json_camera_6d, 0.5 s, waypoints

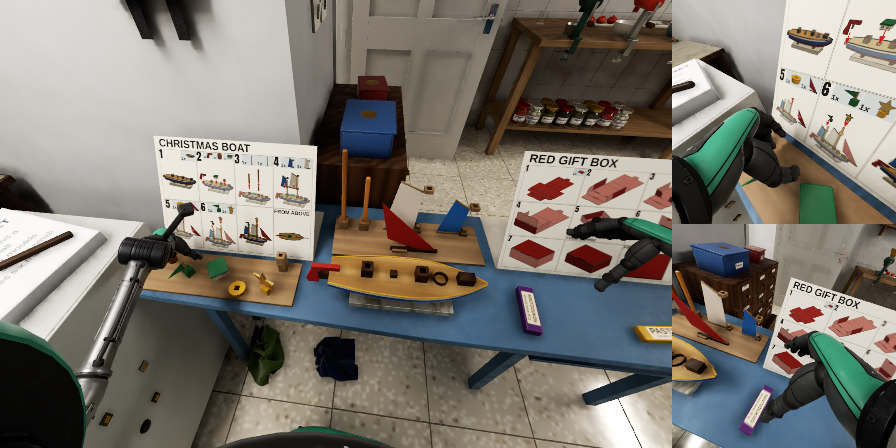R 476 62 533, -41 53 74, 11 -78 61, 96, tips 15 -12 123, 21 106 124, 4 106 125, -13 107 122, -28 104 102. L -375 65 724, 22 37 90, 81 45 -38, 33, tips 15 -14 124, 15 -80 126, 6 -44 75, -10 -41 66, -21 -39 59. Base. Head 12 45. Camera 631, -1 -68 -73
{"right": {"position": [0.476, 0.062, 0.533], "rotation": [-0.905, -0.336, -0.259, 0.114, -0.780, 0.615], "gripper": 0.096, "thumb": [0.015, -0.012, 0.123], "index": [0.021, 0.106, 0.124], "middle": [0.004, 0.106, 0.125], "ring": [-0.013, 0.107, 0.122], "little": [-0.028, 0.104, 0.102]}, "left": {"position": [-0.375, 0.065, 0.724], "rotation": [0.548, -0.812, 0.202, 0.808, 0.451, -0.380], "gripper": 0.033, "thumb": [0.015, -0.014, 0.124], "index": [0.015, -0.080, 0.126], "middle": [0.006, -0.044, 0.075], "ring": [-0.010, -0.041, 0.066], "little": [-0.021, -0.039, 0.059]}, "base": [0.000, 0.000, 0.000], "head": [0.213, 0.787]}

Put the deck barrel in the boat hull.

{"right": {"position": [0.476, 0.062, 0.533], "rotation": [-0.905, -0.336, -0.259, 0.114, -0.780, 0.615], "gripper": 0.096, "thumb": [0.015, -0.012, 0.123], "index": [0.021, 0.106, 0.124], "middle": [0.004, 0.106, 0.125], "ring": [-0.013, 0.107, 0.122], "little": [-0.028, 0.104, 0.102]}, "left": {"position": [-0.401, 0.059, 0.717], "rotation": [0.551, -0.810, 0.200, 0.805, 0.453, -0.382], "gripper": 0.033, "thumb": [0.015, -0.013, 0.124], "index": [0.015, -0.079, 0.126], "middle": [0.006, -0.044, 0.075], "ring": [-0.010, -0.041, 0.066], "little": [-0.021, -0.039, 0.059]}, "base": [0.000, 0.000, -0.001], "head": [0.213, 0.787]}
